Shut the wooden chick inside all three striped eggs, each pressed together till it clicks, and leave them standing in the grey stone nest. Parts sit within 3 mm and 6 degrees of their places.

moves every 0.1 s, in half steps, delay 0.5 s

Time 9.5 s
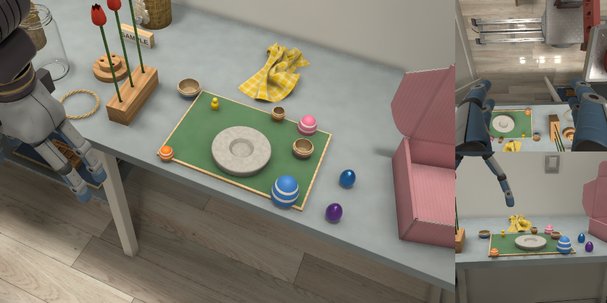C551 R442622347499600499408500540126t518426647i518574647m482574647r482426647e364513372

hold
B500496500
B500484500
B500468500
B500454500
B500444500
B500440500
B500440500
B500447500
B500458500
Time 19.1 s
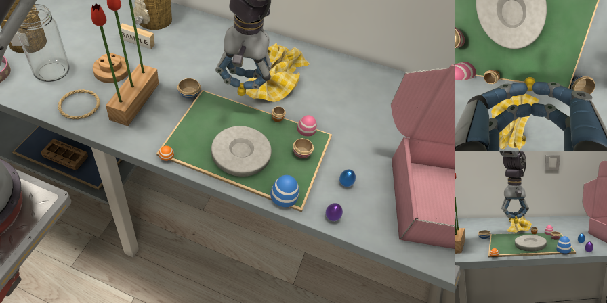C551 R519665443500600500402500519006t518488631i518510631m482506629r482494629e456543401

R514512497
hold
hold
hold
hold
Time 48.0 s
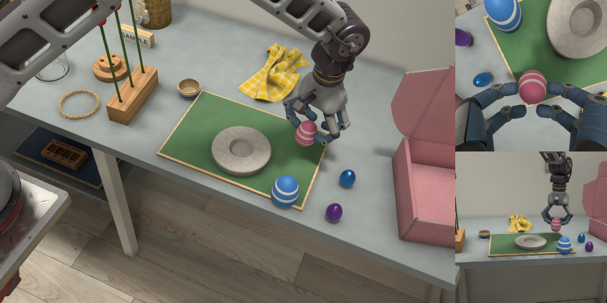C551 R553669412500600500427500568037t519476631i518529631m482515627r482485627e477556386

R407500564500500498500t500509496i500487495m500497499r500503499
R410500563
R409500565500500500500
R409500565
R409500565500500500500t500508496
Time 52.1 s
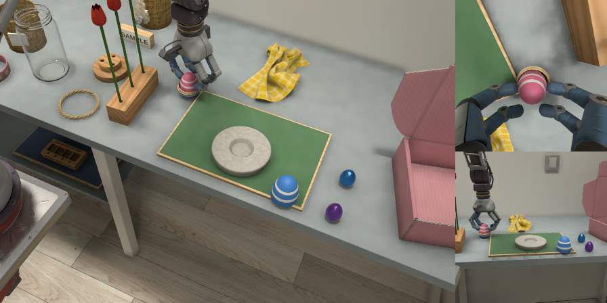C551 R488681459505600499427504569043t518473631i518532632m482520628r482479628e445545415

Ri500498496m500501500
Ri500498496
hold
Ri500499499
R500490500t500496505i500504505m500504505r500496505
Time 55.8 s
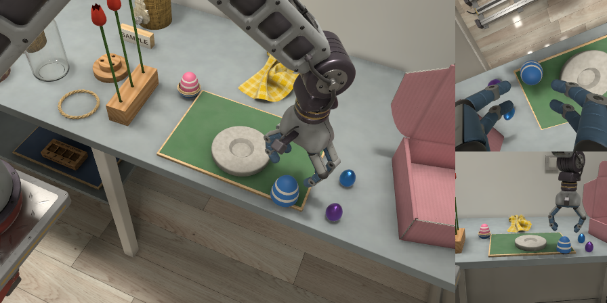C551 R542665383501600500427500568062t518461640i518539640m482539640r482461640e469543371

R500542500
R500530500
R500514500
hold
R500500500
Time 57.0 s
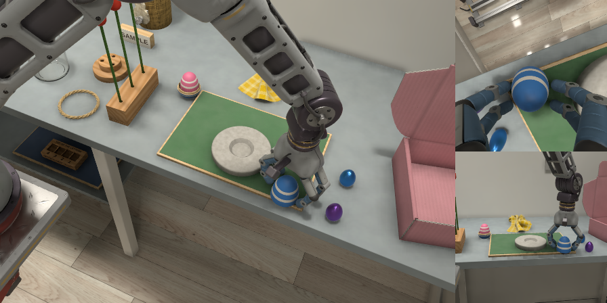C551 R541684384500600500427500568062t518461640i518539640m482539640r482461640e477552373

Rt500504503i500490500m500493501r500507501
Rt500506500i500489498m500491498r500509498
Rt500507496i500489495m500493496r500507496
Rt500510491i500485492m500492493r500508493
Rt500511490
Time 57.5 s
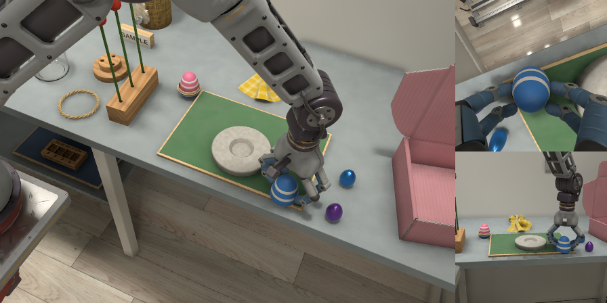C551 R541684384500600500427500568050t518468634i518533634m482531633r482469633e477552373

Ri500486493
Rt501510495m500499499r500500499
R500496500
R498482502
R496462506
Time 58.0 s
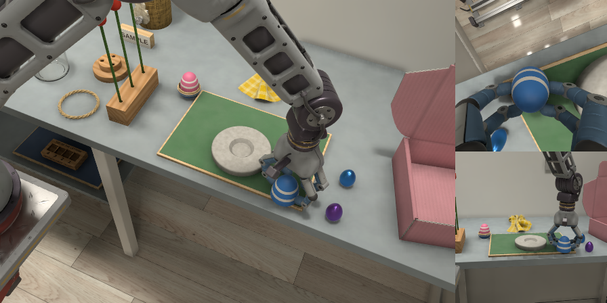C551 R541684384500600500427500568047t518468633i518531633m482519629r482481629e477552373

R487438518
R479426531
R464430551
R451448568i500487496m500501501
R441470580
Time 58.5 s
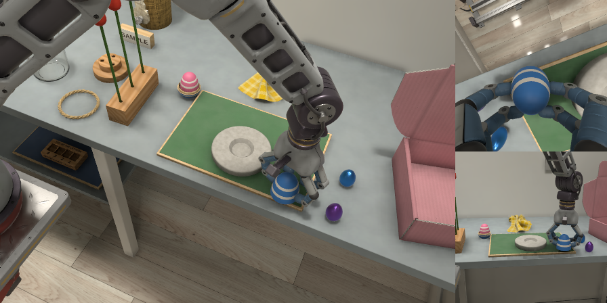C551 R541681384500600500427500568047t519468632i518531631m482517627r482482627e477551373

R439488586
R439498588
R437498588
R437500588
R436500590
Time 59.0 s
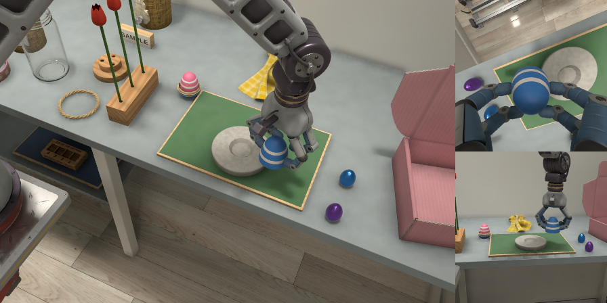C551 R532666396500600500427500568048t519468632i518531631m482517627r482482627e466541376

R438500590
R437500588
R437500588
R437500588
R439500588
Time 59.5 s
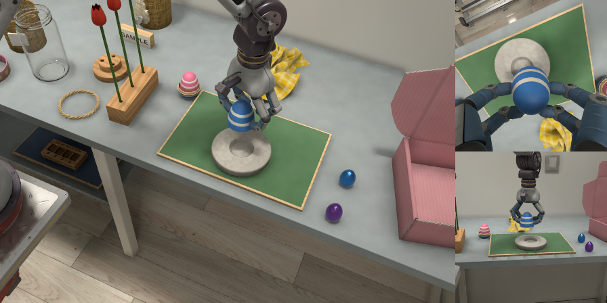C551 R516665418500600500427500568048t519468632i518531631m482518627r482482627e456537387

R439500588
R441500584
R447502574
R464508551
R479514529
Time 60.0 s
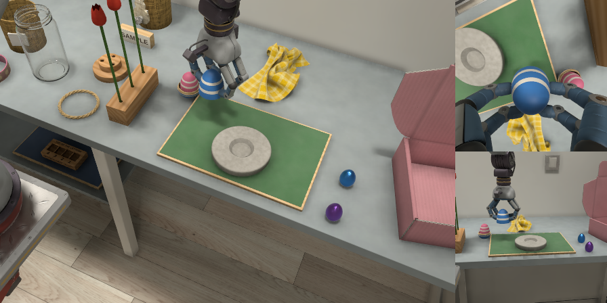C551 R500665441500600499427501568048t519468632i518531631m482518627r482482627e448536398

R492512512
Ri501487496
Ri501487496
Ri501487496
Ri501487496
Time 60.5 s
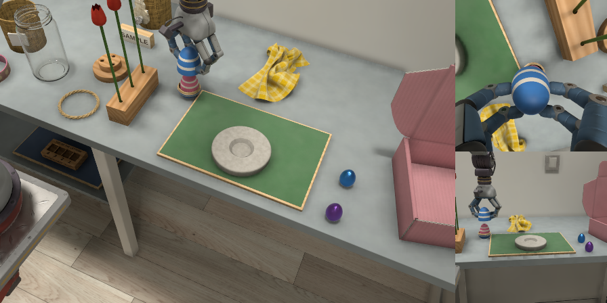C551 R488666459500600499427501568048t519468632i518531631m482518627r482482627e442538408

R502510500506500500500i502487496
R502524498510500500500i502487496
R502542498i502487496
R502552500i502487496
R500550500i502487496
R500538498i502487496
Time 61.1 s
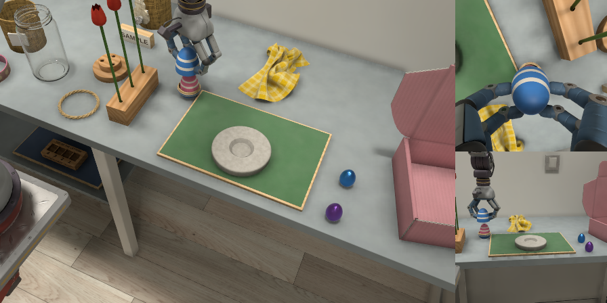C551 R487667460500600500427500568048t519468632i518531631m482518627r482482627e442539410

R500526500i502487496
R500518500i502487496
R500510500i502487496
R500504500i502487496
Ri502487496
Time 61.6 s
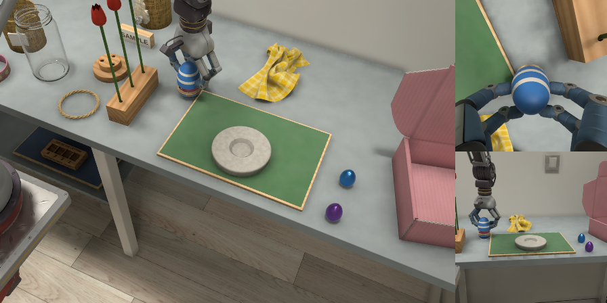C551 R488678460500600504427497568048t519468632i518531631m482518627r482482627e446543412

Ri502487496
R500500500t499512495i502485496m500498499r500502500
R500508500t499515493i502480493m500493497r500507498
R500516500i502479492m500493496r500507497
R502522500i502479493m500495498
R502528502t501513495i502480494m500500501r500501500
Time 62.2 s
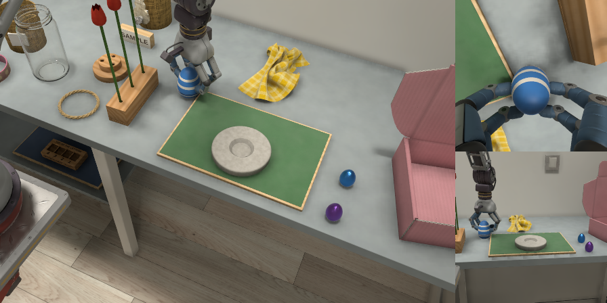C551 R488681460500600504427497568048t519468632i518531631m482518627r482482627e447545414

R502532502t501511497i500481494m500504502r500496502
R500536502t501510499i500483495m500506503r500494503
R500534500t500509500i500484497m500506502r500494503
Ri500485498
Ri500483498m500501500r500499500
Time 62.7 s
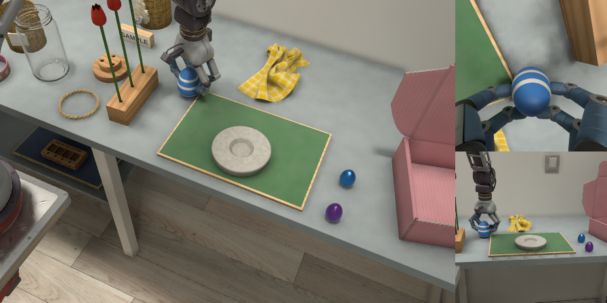C551 R488682460500600504427497568048t517468630i518532631m482512624r482488624e448546415

Rt500510500i500481497m500497498r500502498
R498528502t500509501i500483499m500499500r500500499
R498518500t500507502i500487500m500503501r500496501
R498504500t500506503i500489502m500507503r500494503
R498492498t500505502i500491501m500507502r500493502
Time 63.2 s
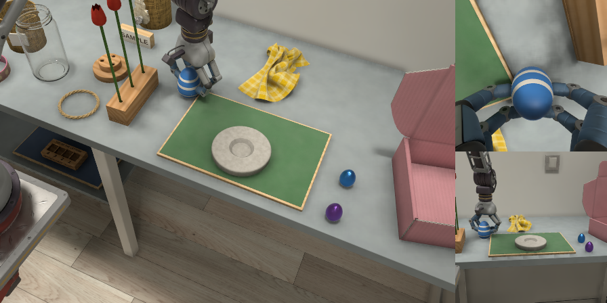C551 R488684460499600503427497568049t518468627i518534628m482518627r482482628e449547416

R498482498i500490500m500504501r500497501
R498468498t500508498i500486497m500498499r500502499
R500456500t500510497i500485495m500495498r500506498
R500454500m500495498
R500460500
R500476500r500501500
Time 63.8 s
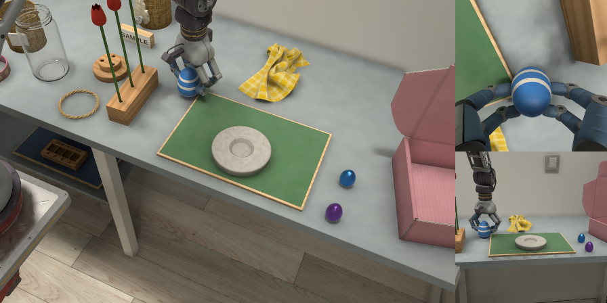C551 R488682460499600503427497568049t518468631i518533631m482523629r482477629e448546415

R500490500
hold
hold
hold
R504484494
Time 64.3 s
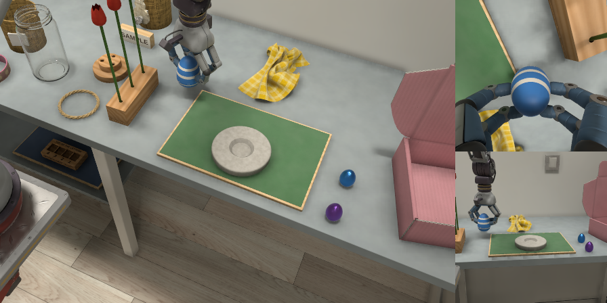C551 R488672460500600504427497568048t518468631i518532631m482518627r482482627e444541411

R511466484
R528460459
R543468434
R555482416
R560492410498498500500
R562500406
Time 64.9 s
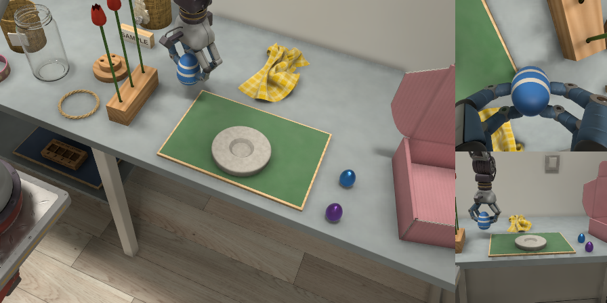C551 R488670459500600504427497568048t518468631i518532631m482518627r482482627e443540410

R560500406498500498500
R560500406
R560500406498500498500
R560500410
R553500422
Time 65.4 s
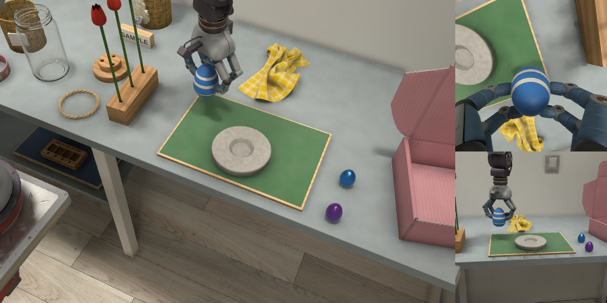C551 R500664440500600504426497568048t518468631i518532631m482518627r482482627e446535399

R536506443
R519514467
R509512486
R502506496498500498500
R500500502
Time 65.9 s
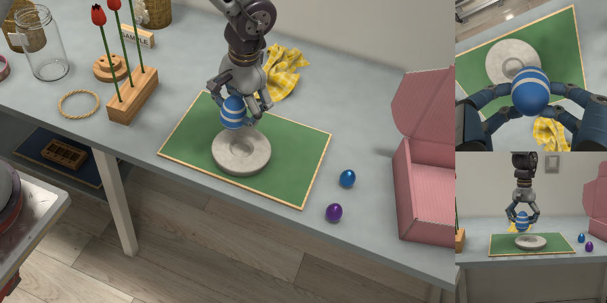C551 R515664417500600504427498568048t518468631i518532631m482518627r482482627e454535387

hold
hold
R500516500
R500532500498500502500
R500542498
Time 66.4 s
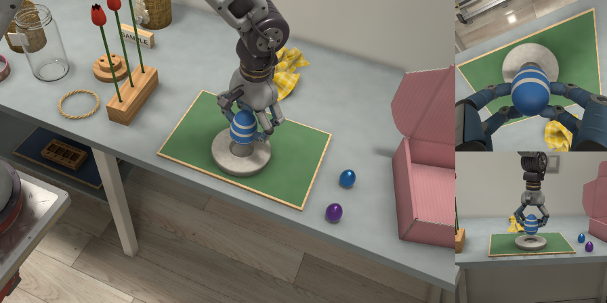C551 R519666410501600503426499568048t518468631i518532631m482518627r482482627e457536383

R500538500
R500530500
R498522500
Rt500510495i500486496
R500504500
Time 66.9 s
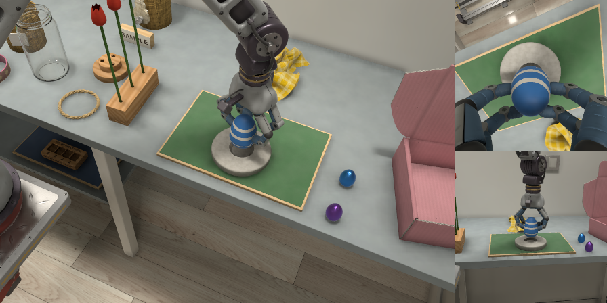C551 R519671410501600502426499568048t518468631i518532631m482518627r482482627e459538385

hold
hold
Rt500508497i500489497
Rt500503499i500496499
Rt500500501i500500501
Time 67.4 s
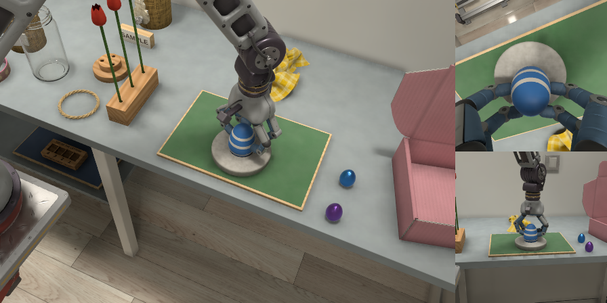C551 R519676410500600502426499568048t518468631i518532631m482518627r482482627e463541386

Rt500499501i500500502m500501500r500499500
Rt500499502i500500502m500502500r500498500
Rt500499502i500500502
Rt500497505i500502505m500504500r500496500
Rt500493509i500507510m500510502r500490501
Rt500493509i500508510m500514509r500486508
Rt500496505i500504505m500514511r500486511
Rt500498502i500499499r500490509
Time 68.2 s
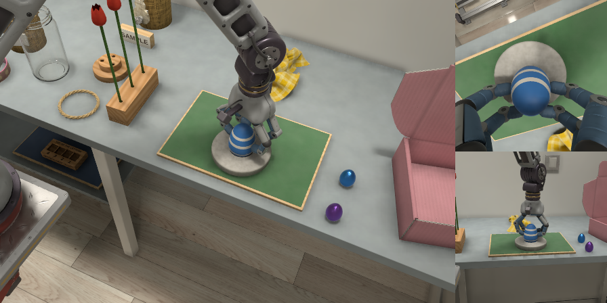C551 R519676410500600502426499568052t518466632i518534633m482519627r482481627e463541386

Rt500501499i500497496m500505504
Rt500503496i500497496r500498501
Rt500504496
hold
hold
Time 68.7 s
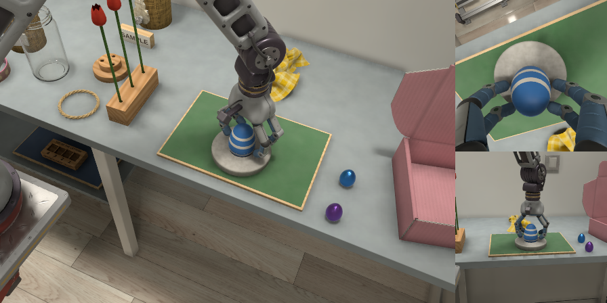C551 R519677410500600502426499568067t518458643i518542643m482535636r482465636e463541386

hold
R500482500t500496505i500504505m500504505r500496505
R500462500t500495507i500505507m500505507r500495507
R500438500i500504505
R496426498
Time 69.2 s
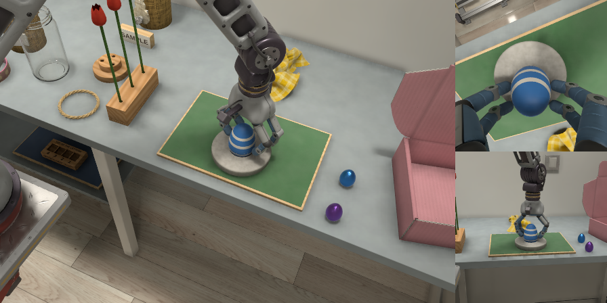C551 R519677410500600502426499568060t518462639i518538639m482538639r482462638e463541386

R486416493
R474416489
R465420485
R465426485
R470444487
